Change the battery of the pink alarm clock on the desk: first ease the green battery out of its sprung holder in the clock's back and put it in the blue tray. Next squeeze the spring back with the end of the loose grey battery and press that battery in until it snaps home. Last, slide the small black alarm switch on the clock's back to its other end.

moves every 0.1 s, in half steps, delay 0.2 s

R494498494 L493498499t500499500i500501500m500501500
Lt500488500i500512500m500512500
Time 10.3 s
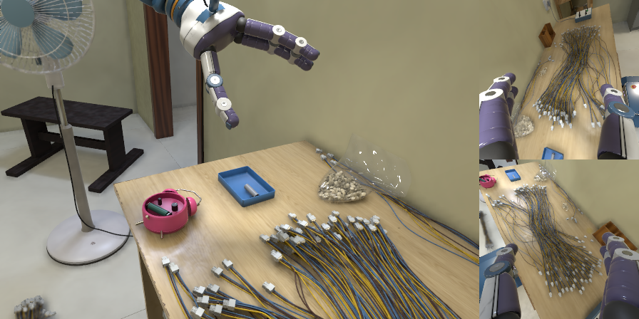C529 R584522222515568572598483495126t500425646i512574647m488574647e501462140 L512532357571552452430540440126t500575645i512426647m488426647e406474336

L486498503
L487500502t500489500i500511500m500511500
Lt500493499i500511499m500511499
Lt500494500i500511500m500511500
L493498499t500494500i500511500m500511500
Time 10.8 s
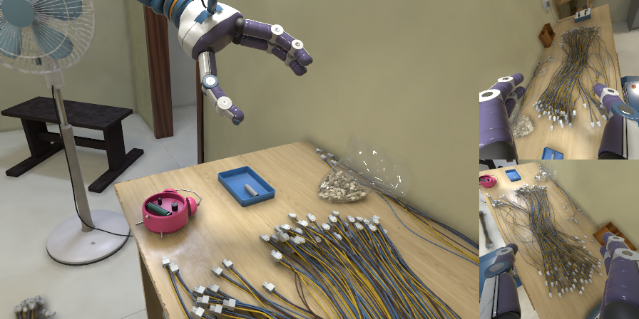C529 R584522223515567572598483496126t500425646i512574647m488574647e501462140 L511532357571551451430540441106t500562646i512439647m488439647e405475336

Lt500494500i500512500m500512500
Lt500493500i500512500m500512500
Lt500492500i500512500m500512500
L489496497t500491500i500512500m500512500
Lt500491500i500512500m500512500
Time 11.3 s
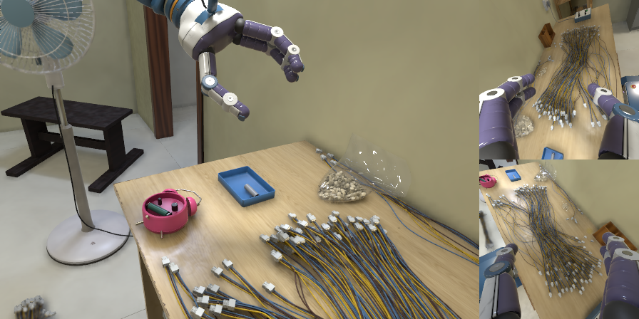C529 R584522223515567572598483496126t500425646i512574647m488574647e501462140 L511532357571552451430540441079t500553646i512457647m488457647e405475336

Lt500491500i500512500m500512500
Lt500491500i500511500m500511500
Lt500489500i500505500m500505500
Lt500488500i500504500m500504500
Lt500488500
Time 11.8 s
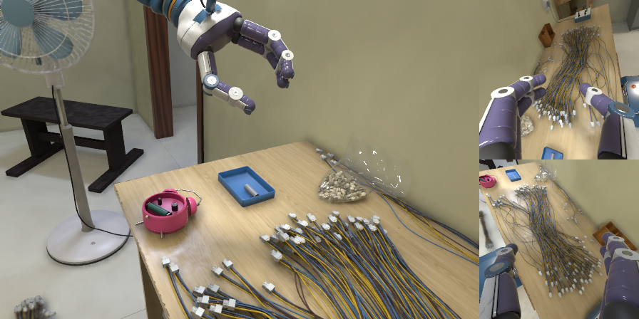C529 R584522223515567572598483496126t500425646i512574647m488574647e501462140 L511532357571552452430540441052t500541646i512472647m488472647e405475336

L493496499500498500500t500496499i500505499m500505499
L501492499501496499500t500499500i500501500m500501500
L514486500503492494500t500493498i500505499m500505499
L527480501507488490500t500499500i500499500m500499500
L537474502510484487500t500495499i500503499m500503499
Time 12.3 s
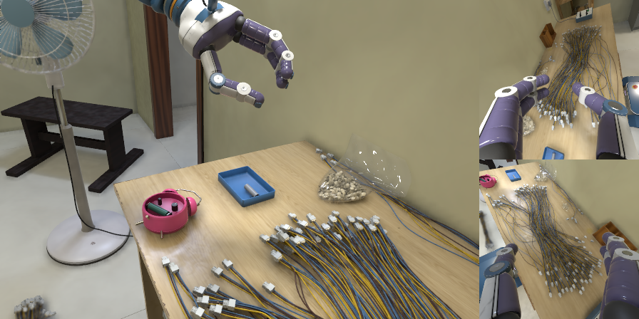C529 R584522223515567572598483496126t500425646i512574647m488574647e501462140 L511531357571551452431540440035t500529645i512477646m488477646e405475336

L545468504511480486500t500500501i500498501m500498501
L553462508514474483500
L558460511517468483500
L557460515519464485500i500499500m500499500
L550464520520458491500
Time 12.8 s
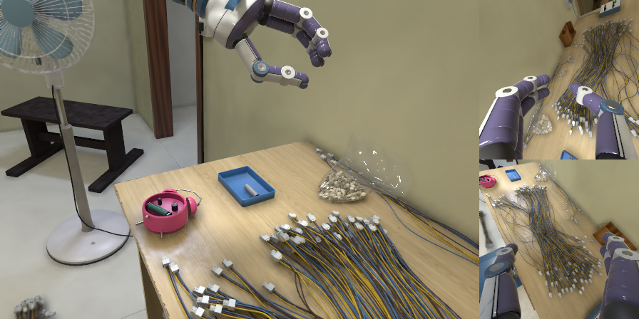C529 R584522223515567572598483496126t500425646i512574647m488574647e501462140 L525524359584545470448555434031t500525646i512477647m488477647e408470332

L537472524521454495500
L522480529521448501500
L498492534517444508500
L471508539513438515500
L443518545508430521500
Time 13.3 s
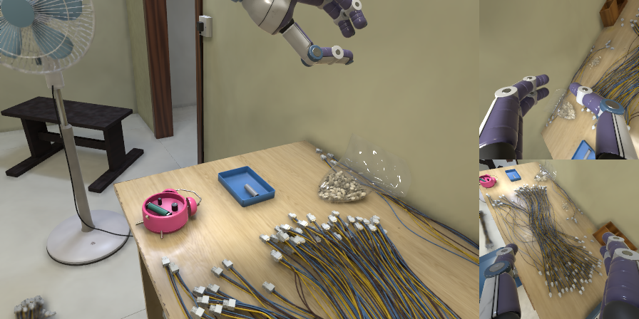C529 R584522223515567572598483496126t500425646i512574647m488574647e501462140 L537517367589543512476568431031t500525646i512476647m488476647e414461321

L417524553499422521500
L394528562488412516500
L377540568475398506500
L369554571463380493500
L367566567457364479500
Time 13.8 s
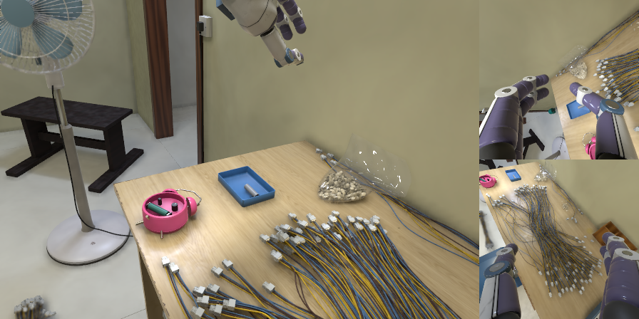C529 R584522222515567572598483496126t500425646i512574647m488574647e501462140 L519522382556557560514566426031t500525646i512476647m488476647e415454312

L375574550461362471500
L388574531471366470500
L401572514479370469500
L417568501487378473500
L430564492494388478500
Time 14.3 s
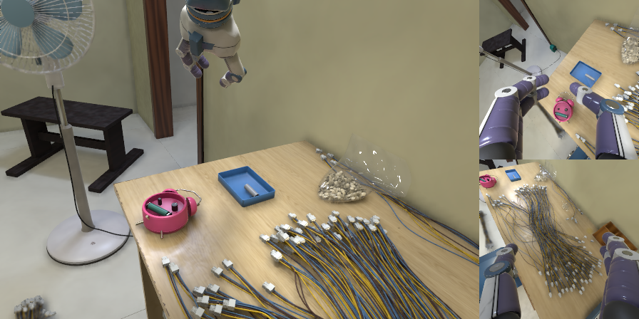C529 R584522223515567572598483496126t500425646i512574647m488574647e501462140 L488540395493574566591533473032t500525646i512476647m488476647e423459316

L442558486498400484500
L449552482501408487500
L457542479503418491500
L464534477504428496500
L471528478504440498500
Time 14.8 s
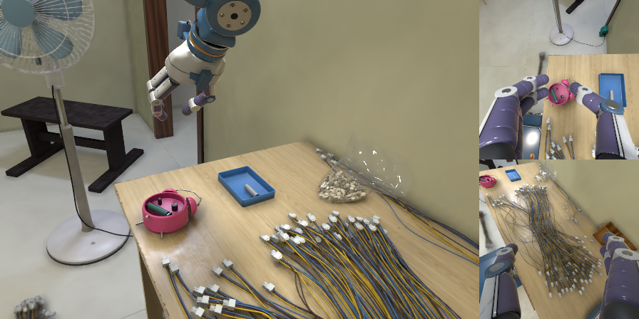C529 R584522223515567572598483496126t500425646i512574647m488574647e501462140 L473556392457581539581516556032t500525646i512476647m488476647e434470324

L477522481504452498500
L480516484503464500500
L484510488503476500500
L488504492501486501500
L491498495501494501500
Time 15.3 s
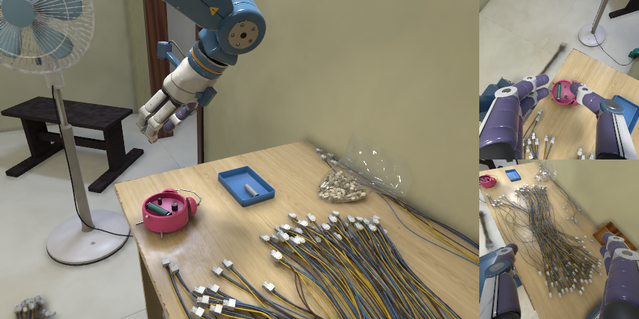C529 R584522223515567572598483496126t500425646i512574647m488574647e501462140 L468562387445581519550513586032t500525646i512476647m488476647e439477327

hold
hold
L493498499
R494502494 L493502499
R494514494e528516543 L493514499e537552502
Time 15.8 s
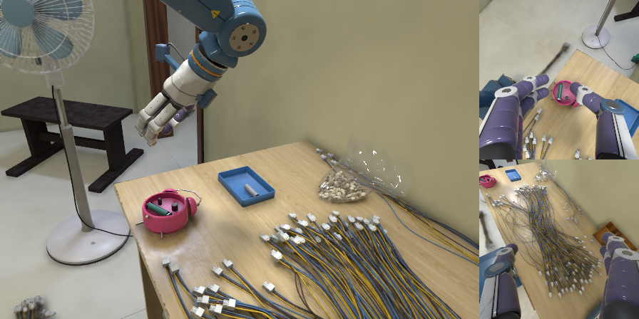C529 R584522223515567572598483496126t500425646i512574647m488574647e501462140 L467563386444581518546512588032t500525646i512476647m488476647e439478328

R496530493e528534543 L493528499e537568502
R497546494e529546542 L494542497e537582502
R497554494e532550542 L494552497e538586503
R497552494e531548540 L494552497e538586503
R496544493e529546542 L493544499e537582502
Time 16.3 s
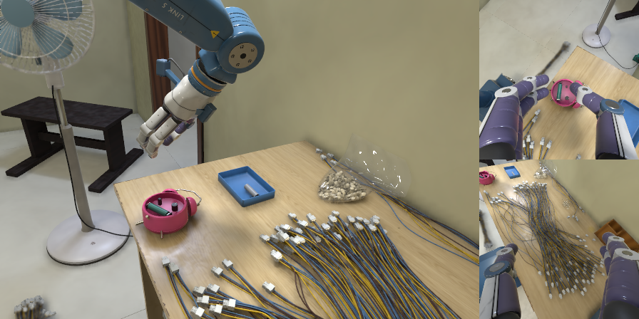C529 R584529223515567572598483496126t500425646i512574647m488574647e502468140 L467570386444581518546512588032t500525646i512476647m488476647e440484328

R494542494e527546542 L493542499e535580503
R494538494e527544542 L493538499e534578502
R496540493e527544542 L494540497e534578502
R496542493e528546540 L494542497e534578502
R497540494e527544542 L494538497e534578502
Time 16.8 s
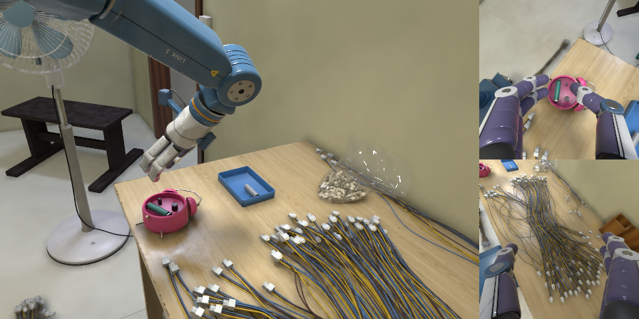C529 R584540223515567572598483496126t500425646i512574647m488574647e502479141 L467582386444581518546512588032t500525646i512476647m488476647e440496328

R496530496e524542542 L494528497e531574499
R494514494e522526540 L494512497e531558499
hold
hold
hold
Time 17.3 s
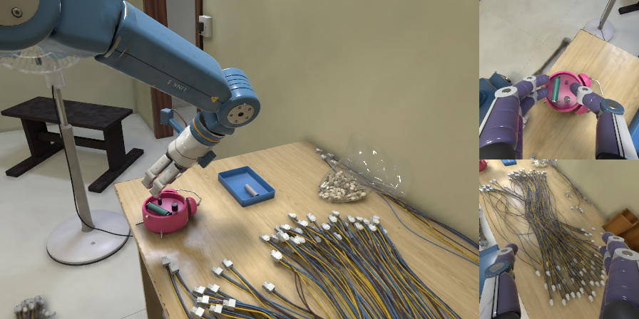C529 R584549223515567572598483496126t500425646i512574647m488574647e502489141 L467590386444581518546513588032t500525646i512476647m488476647e440506328

hold
L487516502
L480530503
L476540505
R496498496 L478538506
